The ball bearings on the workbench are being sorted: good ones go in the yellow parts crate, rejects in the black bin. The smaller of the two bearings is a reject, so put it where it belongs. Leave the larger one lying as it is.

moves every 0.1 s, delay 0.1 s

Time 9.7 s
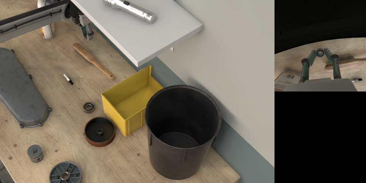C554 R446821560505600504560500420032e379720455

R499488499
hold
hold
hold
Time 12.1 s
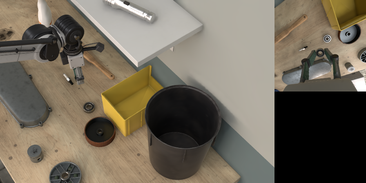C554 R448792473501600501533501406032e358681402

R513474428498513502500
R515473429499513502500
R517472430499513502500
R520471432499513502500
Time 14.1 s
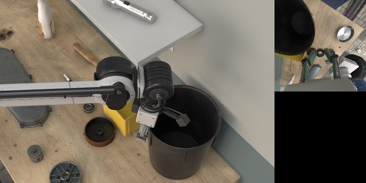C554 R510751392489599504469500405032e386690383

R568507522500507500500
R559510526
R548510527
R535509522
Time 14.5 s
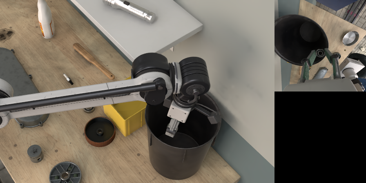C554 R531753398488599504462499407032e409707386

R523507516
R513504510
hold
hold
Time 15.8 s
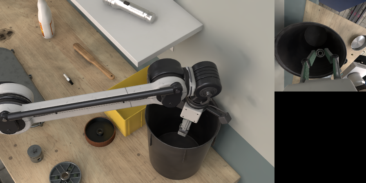C554 R539768406489599504462500407032e420719390

R505567514
R505567514
R505567513
R505563512
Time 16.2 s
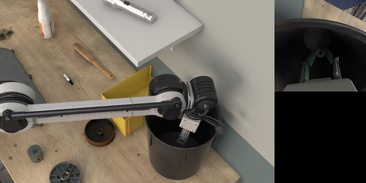C554 R541789410489599504462500407032e421721391

R504557511
R503547510
R502536508
R502522505
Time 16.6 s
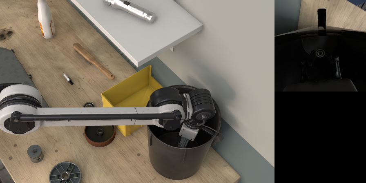C554 R542807414489599504462500407032e424726393

hold
R500504501
hold
hold
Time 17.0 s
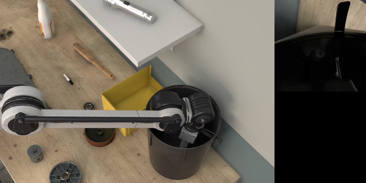C554 R543813415489599504462500407032e425728394

R500500500
R500500500500501500522
hold
hold
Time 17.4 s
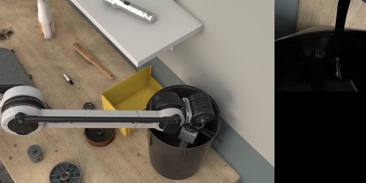C554 R543813415489599504462500408035e425728394

hold
hold
hold
R500498500
R499489498
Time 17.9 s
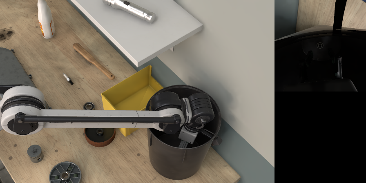C554 R543813415489599504461500408054e425728394

R498477495
R497461492
R496448489
R496439488
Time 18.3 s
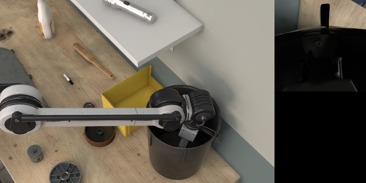C554 R542806414489599504461500408054e424726393

R495434486
R495432486
R494431485
R494431486
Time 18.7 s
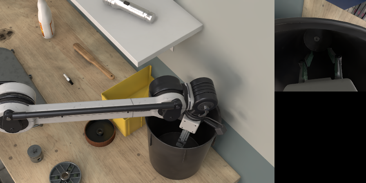C554 R541786410489599504461500408054e421721391

R494431485
R492432484
R488434481500500500540
R481443475500500500540
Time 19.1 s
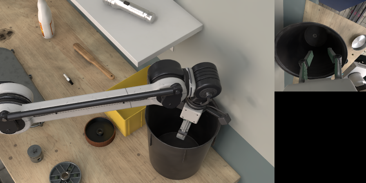C554 R539765405489599504461500408054e420719389

R473453469500500500540
R466468463500500500540
R462479461500500500540
R465489465500500500534
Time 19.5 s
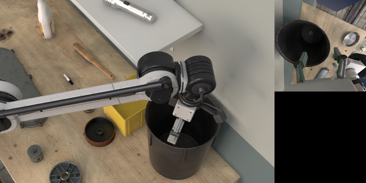C554 R531750396489599505461500408099e414712386

R471495472
R482498483
hold
hold
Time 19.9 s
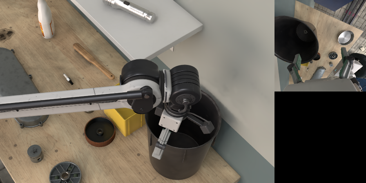C554 R522749387489599505461500408126e402701382

R499500499
hold
hold
hold
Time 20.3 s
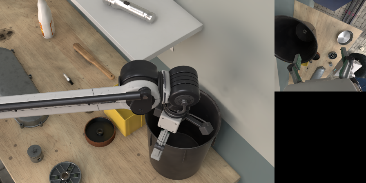C554 R522748387489599505461500408126e402700382

hold
hold
hold
hold
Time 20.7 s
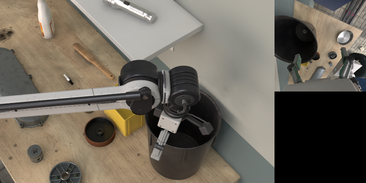C554 R522748387489599505461500408126e402700381

done
